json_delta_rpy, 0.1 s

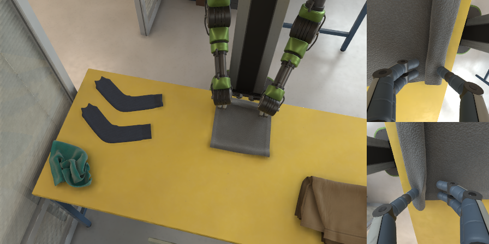R 397 -100 831, -17 0 -99, 99 0 -17, 33, tips 0 -26 145, 12 24 147, -12 25 146. L 397 99 831, -17 0 -99, -99 0 17, 33, tips 0 26 145, 12 -25 146, -12 -25 146. Base. Camera 1325 -36 2328, -45 -14 -88, -23 97 -3

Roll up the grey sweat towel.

{"right": {"position": {"x": 1.5, "y": -0.5, "z": 0.1}, "grip": 0.26}, "left": {"position": {"x": 0.3, "y": 0.1, "z": 0.0}, "rotation": {"roll": -0.1, "pitch": -0.4, "yaw": 0.0}, "grip": 0.26}}
